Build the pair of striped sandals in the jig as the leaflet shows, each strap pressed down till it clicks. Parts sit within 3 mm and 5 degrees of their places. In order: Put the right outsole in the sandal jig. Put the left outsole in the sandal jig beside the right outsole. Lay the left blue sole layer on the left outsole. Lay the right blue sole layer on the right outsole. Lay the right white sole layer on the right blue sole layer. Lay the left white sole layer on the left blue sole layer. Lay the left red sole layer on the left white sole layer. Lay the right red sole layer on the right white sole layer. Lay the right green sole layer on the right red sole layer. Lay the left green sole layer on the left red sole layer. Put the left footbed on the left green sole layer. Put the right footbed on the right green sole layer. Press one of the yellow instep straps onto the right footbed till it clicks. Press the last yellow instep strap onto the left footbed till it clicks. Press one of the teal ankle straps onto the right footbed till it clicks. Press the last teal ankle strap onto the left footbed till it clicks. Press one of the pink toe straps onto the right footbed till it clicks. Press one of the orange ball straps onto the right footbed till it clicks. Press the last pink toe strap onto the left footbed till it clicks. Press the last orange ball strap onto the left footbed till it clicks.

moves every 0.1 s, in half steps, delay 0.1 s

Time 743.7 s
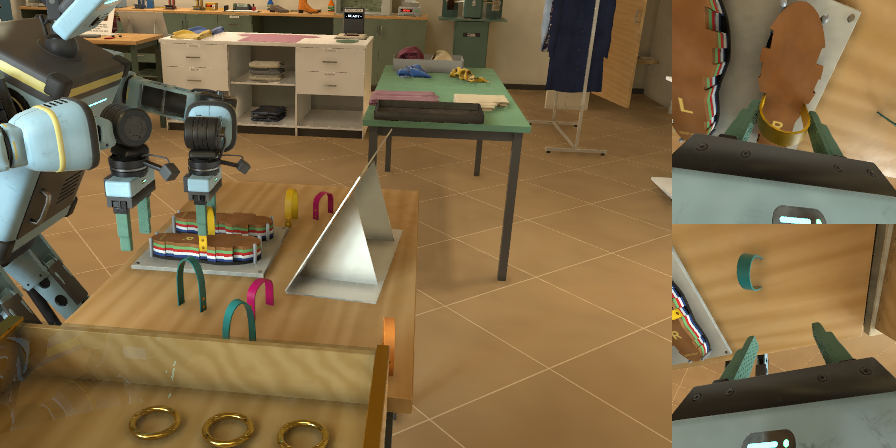C521 R411622541500600500488500401076e350569493 L431640605500600500491501400065e426589682

L500514500
L500514500
L500514500
L500512500
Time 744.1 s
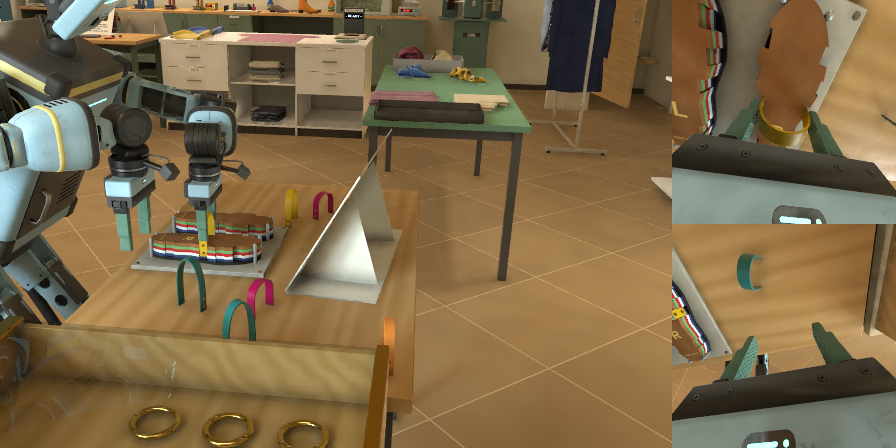C521 R411622541500600500488500401076e350569493 L431643605500600501491501400065e426591682

L500514500
L500512500
L500512500
L500514500
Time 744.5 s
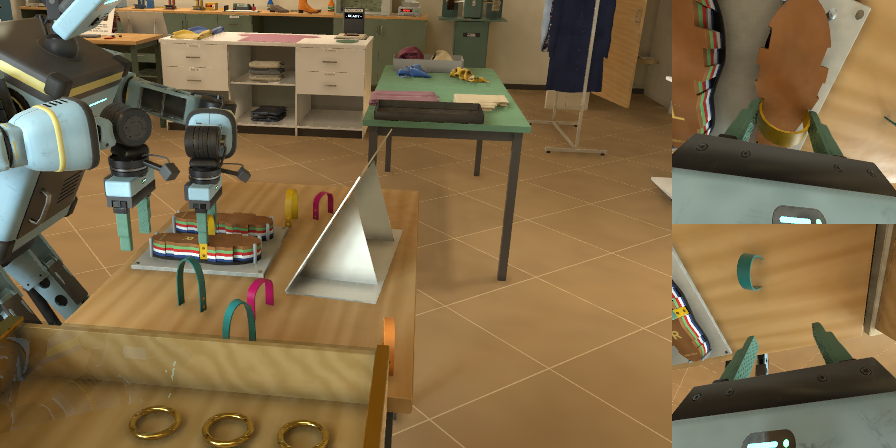C521 R411622541500600500488500401076e350569493 L431644605500600500491500400065e426592682

L500518500
hold
L500520500
hold
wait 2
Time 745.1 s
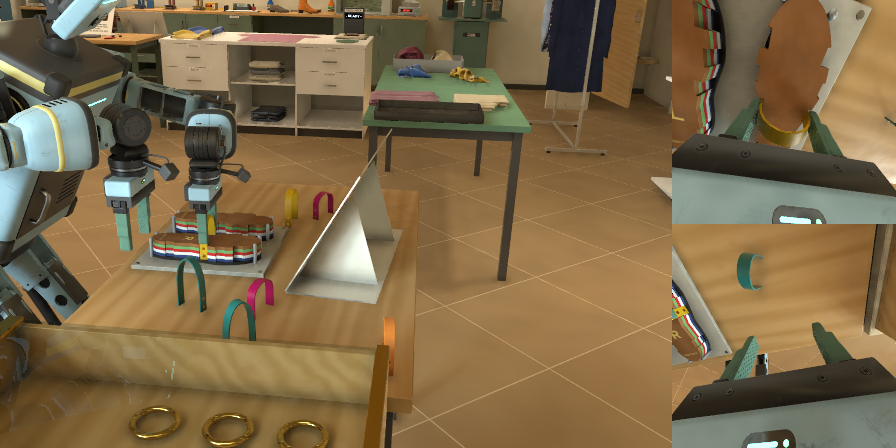C521 R411622541500600500488500401076e351569493 L431644605500600501491501400065e426592682

L500510500
L500502500500500500516
hold
L498500498
hold
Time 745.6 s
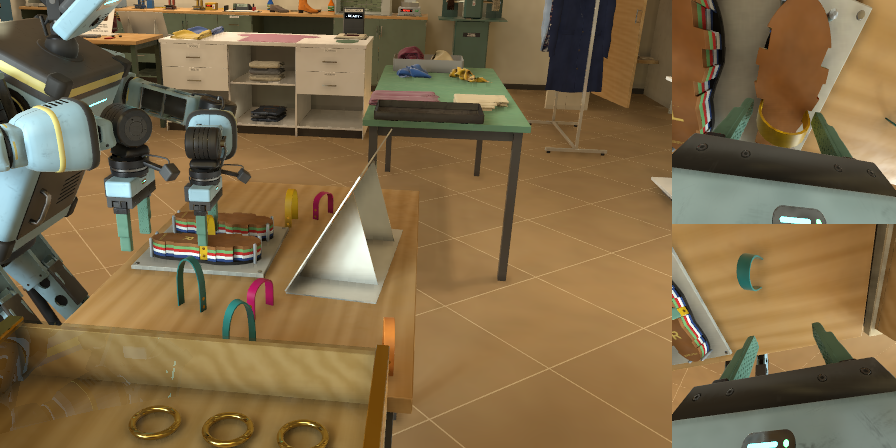C521 R411622541500600500488500401076e351569493 L432645605500600501491501400081e426592682

L500496500
L502488500
L500474500
L498450500
